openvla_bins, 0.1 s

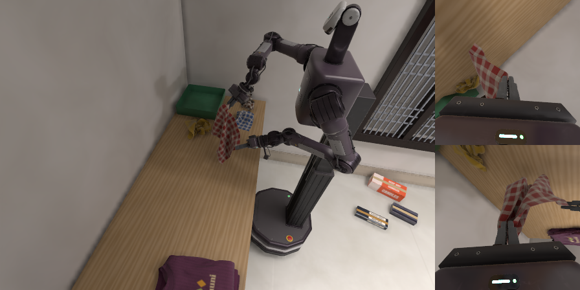R 57 -214 1258, -61 66 44, 63 74 -23, 3. L 116 15 1264, -88 24 41, -43 -6 -90, 2. Base. Camera 1145, 2 -71 -70

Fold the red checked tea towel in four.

131 129 133 137 124 127 0 126 129 120 119 135 131 0 128 128 128
